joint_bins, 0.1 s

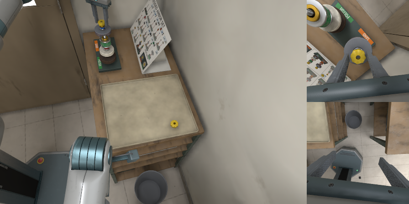R joints 98 34 -79 116 -77 100 -96, 507 -125 342, 0 0 -100, 0 -100 0, 128. L joints 24 89 -24 73 89 -90 -130, 424 793 202, 0 -1 -100, -91 41 0, 52. Torso joints 778. Base. Camera 589 -252 1020, 11 51 -85, 99 -7 8

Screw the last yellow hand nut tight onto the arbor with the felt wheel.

128 128 128 128 128 128 128 255 137 124 133 132 121 116 135 104 128 128 128 128
